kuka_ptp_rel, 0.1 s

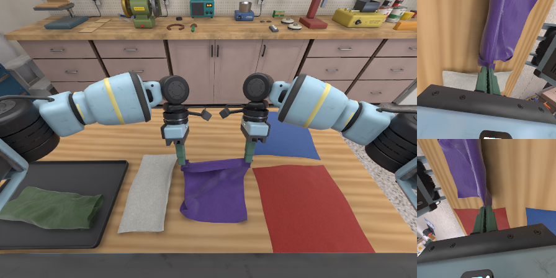R joints 101 27 -82 85 105 -104 -29, 454 -123 945, -46 5 -89, 89 0 -46, 3. L joints 106 22 -91 83 110 -97 -28, 447 81 942, -45 -5 -89, -89 2 45, 3. Torso joints 446. Base. Head 0 49. Camera 169 0 1357, 66 0 -75, 0 -100 0

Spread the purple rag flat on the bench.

R: PTP_REL {A1 -0.38, A2 -0.74, A3 -0.21, A4 -2.40, A5 -0.60, A6 -0.05, A7 -1.71}
R: GRIP(5.6)
L: PTP_REL {A1 -0.64, A2 -0.95, A3 -0.18, A4 -2.53, A5 -0.50, A6 -0.12, A7 -1.65}
L: GRIP(5.5)
